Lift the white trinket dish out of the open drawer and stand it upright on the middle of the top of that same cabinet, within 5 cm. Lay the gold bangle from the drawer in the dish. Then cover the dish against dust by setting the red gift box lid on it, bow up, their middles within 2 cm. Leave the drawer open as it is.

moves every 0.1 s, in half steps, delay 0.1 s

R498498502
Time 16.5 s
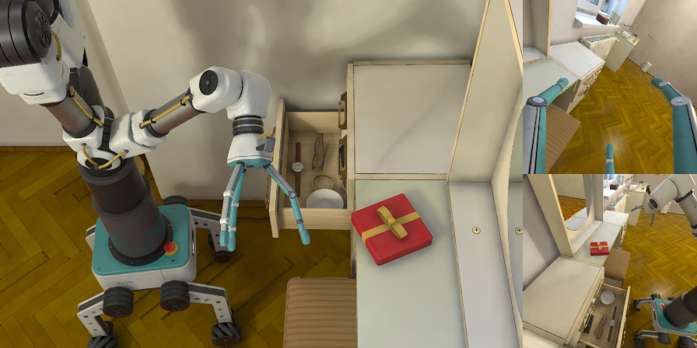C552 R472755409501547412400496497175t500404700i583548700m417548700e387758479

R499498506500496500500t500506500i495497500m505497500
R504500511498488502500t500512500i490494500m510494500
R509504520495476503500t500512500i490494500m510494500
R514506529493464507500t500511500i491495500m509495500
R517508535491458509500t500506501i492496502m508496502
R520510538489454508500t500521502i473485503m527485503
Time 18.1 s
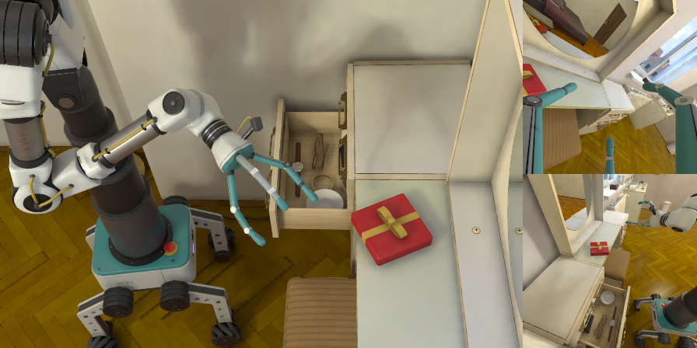C552 R487761427563528428433472431144t500422699i568539699m432539699e356757451

R519510533473458504500
R521512534473458502500
R519512531473458502500
R519510531474458500500
R519510531474460500500
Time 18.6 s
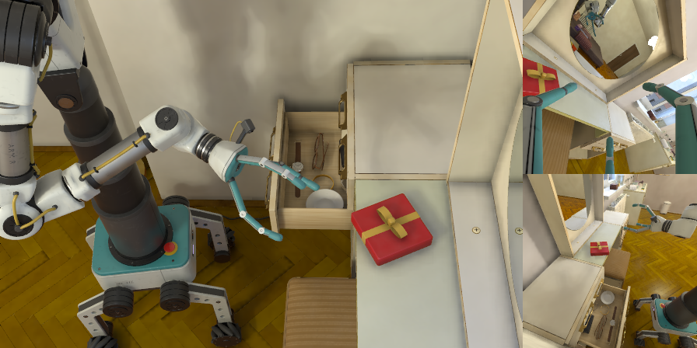C552 R493763435583517446458456421144t500422699i568539699m432539699e352753433

R517510531474460500500
R517510531472460500500
R518508529472460498500
R518510529472460498500
R518510529472460498500
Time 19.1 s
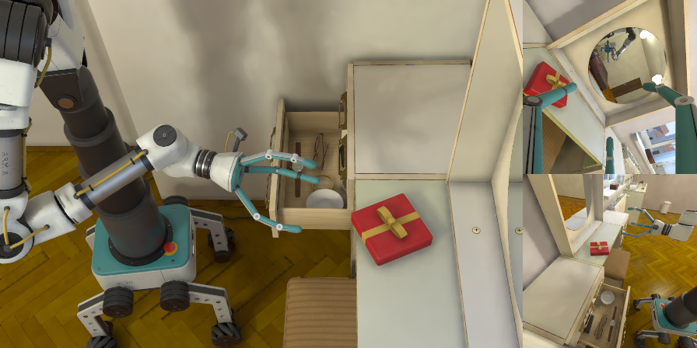C552 R498764443595508471481440423144t500422699i568539699m432539699e353746416

R517508531470460497500
R518508529470460495500
R515508531470460495500
R516508529471460493500
R516506529471460493500
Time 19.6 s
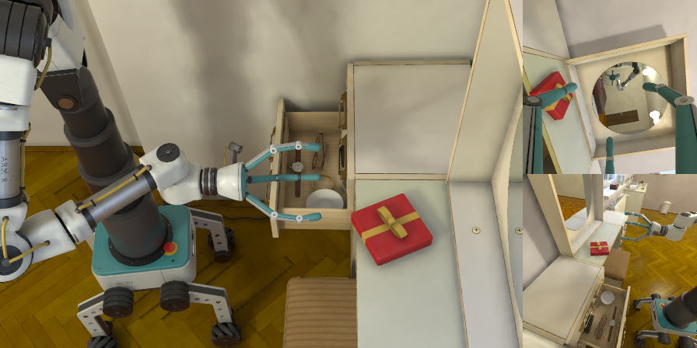C552 R502766451600503496499425433144t500422699i568539699m432539699e358738402

R516506529471462491500
R513506530471462491500
R514506529471462491500
R514504529471462491500
R514506529471462489500
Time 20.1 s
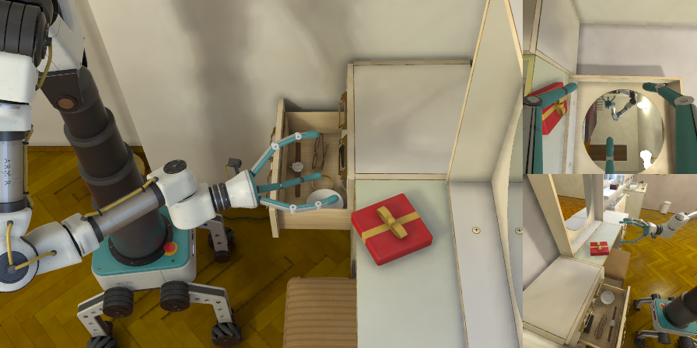C552 R506768459596499528512411455144t500422699i568539699m432539699e364733394

R513504530471462489500
R511502532472460487500
R511500532472460487500
R509502530471462489500
R509500530471462489500
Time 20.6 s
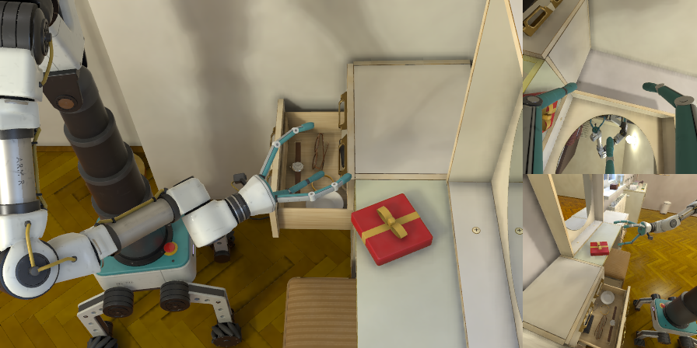C552 R508770467584500555514403479144t500422699i568539699m432539699e378726385

R507500532469462491500
R507498532467464493500
R505498531464466496500
R503496533462470498500
R503496535460474500500
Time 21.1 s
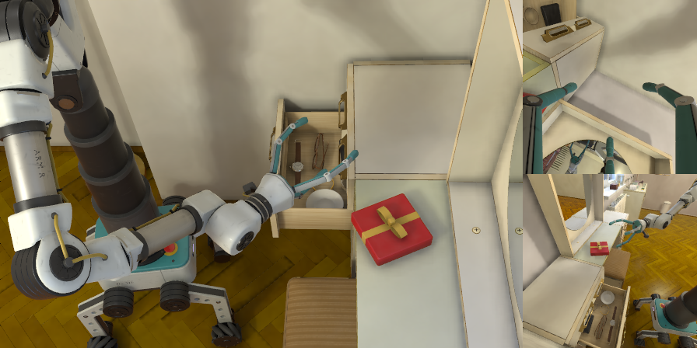C552 R509771475566511574510401506144t500422699i568539699m432539699e395715379

R501494535458478499500
R500494536455482501500
R498494538453484501500
R498494540451486500500
R496494540452488498500
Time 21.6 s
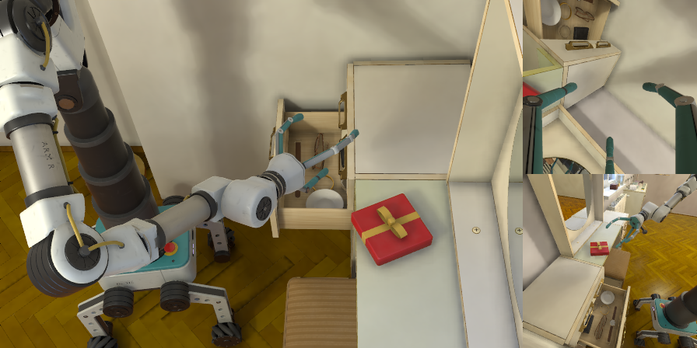C552 R509772482553536577507408538144t500422699i568539699m432539699e405707377

R496494540452488498500
R493494541452488498500
R493494541452488498500
R491494541451490500500
R491494541451490500500
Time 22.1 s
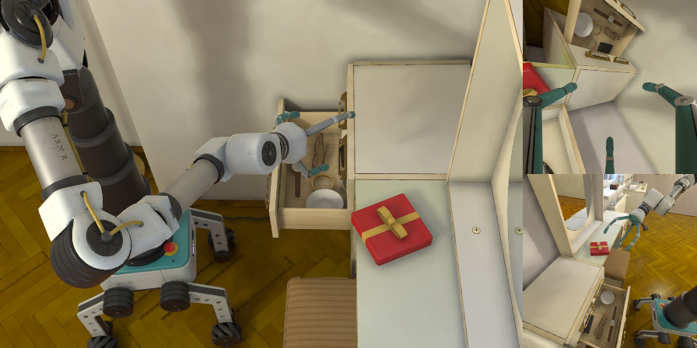C552 R509773489548559565501425566144t500422699i568539699m432539699e415703379

R491494543451490500500
R491496543451488500500
R491498543451488500500
R491498543451488500500
R489498543451490500500
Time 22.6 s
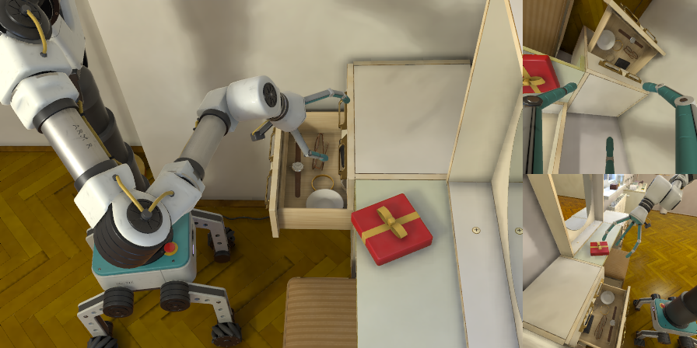C552 R507774497543580542494456590144t500422699i568539699m432539699e430705389

R489498543451490500500
R489498543451490500500
R487500543451488500500
R487500543451488500500
R487500543451488500500
